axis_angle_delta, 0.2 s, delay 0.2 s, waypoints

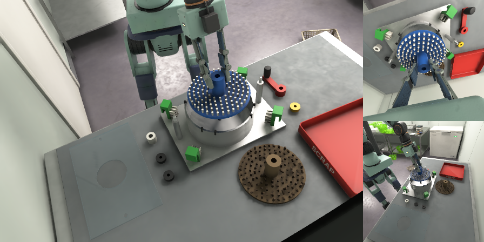R 500 147 1053, 32 11 -94, -30 95 0, 35. Base. Camera 1020 76 1578, -60 -5 -80, 11 98 -14

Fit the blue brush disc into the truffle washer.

position: 0.0 0.0 -3.0; rotation: -0.32 -0.54 -0.78 0.4; gripper: 2.5
base: 0.0 -0.1 0.0
